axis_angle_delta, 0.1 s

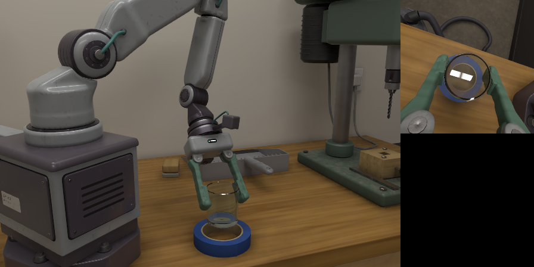R 183 -197 992, -33 -56 -76, -86 51 0, 60. Camera -352 -541 1275, 78 58 -25, 59 -81 -1

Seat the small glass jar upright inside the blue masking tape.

position: 0.0 0.0 -2.0; rotation: -0.29 -0.56 0.78 0.1; gripper: 5.0
